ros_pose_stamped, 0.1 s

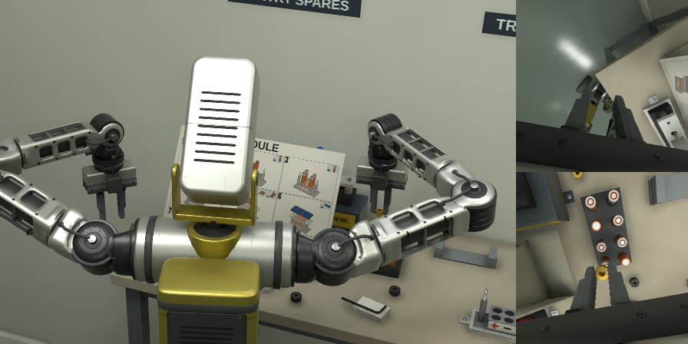R 412 -355 155, 8 -5 -100, -27 -96 2, 17. L 340 260 152, 0 0 -100, 46 -89 0, 32. Base. Camera -1213 -106 1078, 89 2 -46, 4 -100 3
right_pose: {position: {x: 0.4119, y: -0.3550, z: 0.1552}, orientation: {x: 0.990, y: -0.134, z: 0.044, w: 0.018}}
right_gripper: {position: 0.0173}
left_pose: {position: {x: 0.3396, y: 0.2597, z: 0.1515}, orientation: {x: -0.972, y: -0.236, z: 0.001, w: 0.001}}
left_gripper: {position: 0.0318}
base: {forward: 0.0000, left: 0.0000, turn_left: 0.000}

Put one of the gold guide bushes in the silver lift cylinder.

right_pose: {position: {x: 0.3744, y: -0.3017, z: 0.1492}, orientation: {x: 0.999, y: 0.027, z: 0.036, w: -0.001}}
right_gripper: {position: 0.0009}
left_pose: {position: {x: 0.3397, y: 0.2599, z: 0.1514}, orientation: {x: -0.972, y: -0.236, z: 0.001, w: 0.001}}
